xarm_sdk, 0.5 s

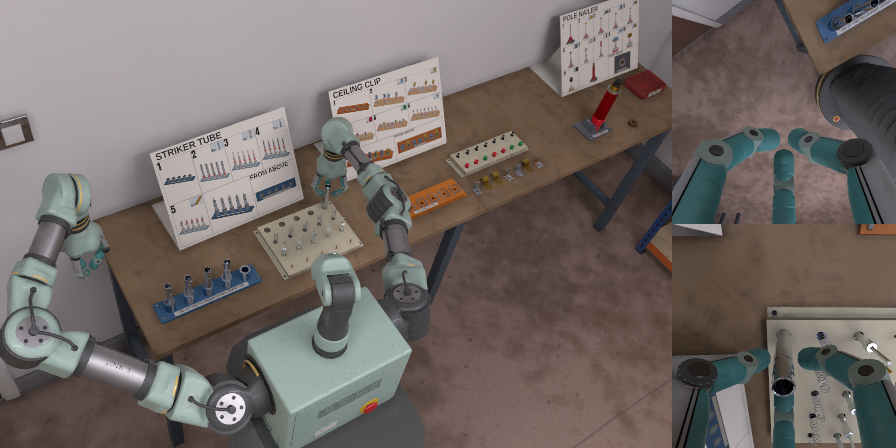R 635 -411 99, 0 0 -100, -87 49 0, 28, tips 0 -22 147, 19 11 146, -19 11 147. L 471 331 389, 0 0 -100, 0 -100 0, 9, tips 0 13 147, 11 -6 146, -11 -6 147. Base. Camera -476 455 1687, 48 -40 -78, -52 -85 11
right.set_servo_cartesian([634.5, -410.8, 99.3, 179.9, 0.0, -119.6])
right.set_gripper_position(168)
right.move_thumb(0.0, -21.9, 146.6)
right.move_index(19.2, 11.0, 146.4)
right.move_middle(-19.2, 10.9, 146.8)
left.set_servo_cartesian([471.5, 331.0, 388.6, -180.0, 0.1, 0.0])
left.set_gripper_position(57)
left.move_thumb(0.0, 12.8, 146.8)
left.move_index(11.1, -6.5, 146.4)
left.move_middle(-10.9, -6.4, 146.5)
base.move(0.0, 0.0, 0.0)

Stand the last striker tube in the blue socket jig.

right.set_servo_cartesian([634.8, -410.3, 99.5, 179.9, 0.0, -119.6])
right.set_gripper_position(3)
right.move_thumb(0.0, -12.1, 146.7)
right.move_index(11.7, 7.2, 146.5)
right.move_middle(-9.9, 5.4, 146.9)
left.set_gripper_position(59)
left.move_thumb(0.0, 12.9, 146.5)
left.move_index(11.3, -6.7, 146.6)
left.move_middle(-11.1, -6.6, 146.7)
